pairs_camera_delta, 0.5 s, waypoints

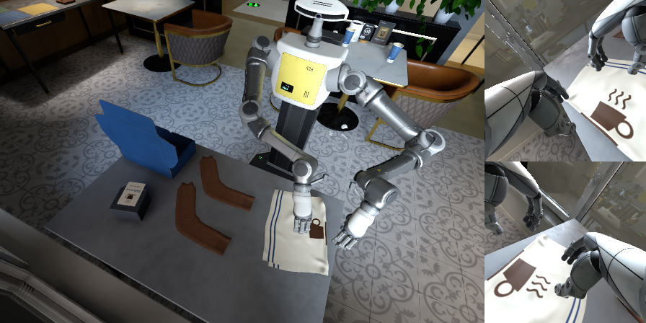R 239 239 930, 4 66 75, -10 75 -65, 53, tips 13 16 134, 25 85 135, 7 86 135, -11 86 132. L 377 282 902, -15 60 79, 56 -61 57, 53, tips 13 -16 134, 24 -85 135, 7 -86 135, -11 -86 131. Base. Camera 947, 6 -65 -76

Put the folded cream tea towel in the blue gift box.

R: position x=+0 y=+0 z=+0 rotation rx=+0.0 ry=+0.0 rz=+0.0 grip=+1 thumb thumb_x=+0 thumb_y=+0 thumb_z=+0 index index_x=+0 index_y=+0 index_z=+0 middle middle_x=+0 middle_y=+1 middle_z=+0 ring ring_x=+0 ring_y=+0 ring_z=+0 | L: position x=+0 y=+0 z=+0 grip=+1 thumb thumb_x=+0 thumb_y=+0 thumb_z=+0 index index_x=+0 index_y=+0 index_z=+0 ring ring_x=+0 ring_y=+0 ring_z=+0 | base forward=+21 left=-92 turn_left=+4.4
